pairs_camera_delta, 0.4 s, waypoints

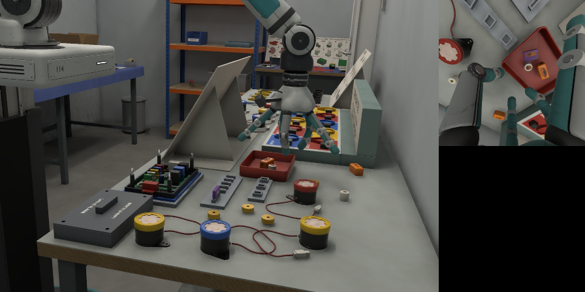R 172 -1 1054, -3 96 28, 40 -25 88, 54, tips 0 -36 146, 112 -37 130, 21 28 146, -21 28 147, -113 -37 129. Base. Camera 1168, 4 -96 -28

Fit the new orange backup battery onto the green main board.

position x=-2 y=-1 z=-3 rotation rx=+0.1 ry=+0.0 rz=-0.1 grip=+1 thumb thumb_x=+0 thumb_y=+0 thumb_z=+0 index index_x=+0 index_y=+0 index_z=+0 middle middle_x=+0 middle_y=+0 middle_z=+0 ring ring_x=+0 ring_y=+0 ring_z=+0 little little_x=+0 little_y=+0 little_z=+0 | base forward=+8 left=+11 turn_left=+0.0
